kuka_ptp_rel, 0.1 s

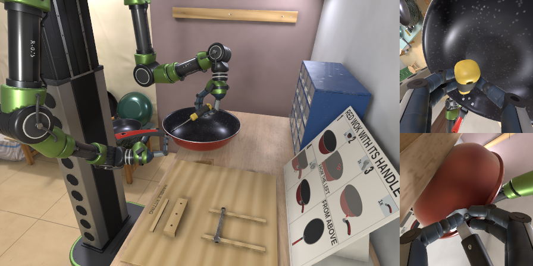R joints -84 -26 75 72 68 -94, 269 25 941, 54 73 41, -79 29 54, 8, tips 0 -13 130, 12 12 130, -12 12 130. L joints -2 -4 120 -160 104 -12, 375 164 1009, -46 -7 -89, 81 -44 -38, 25, tips 0 21 144, 12 -21 145, -12 -21 146. Torso joints 753. Base. Camera 679 -742 1439, -29 82 -49, 94 34 2

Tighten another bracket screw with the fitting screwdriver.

R: PTP_REL {A1 0.72, A2 0.06, A3 0.04, A4 -0.50, A5 -0.55, A6 0.08}
R: GRIP(8.0)
L: GRIP(10.1)
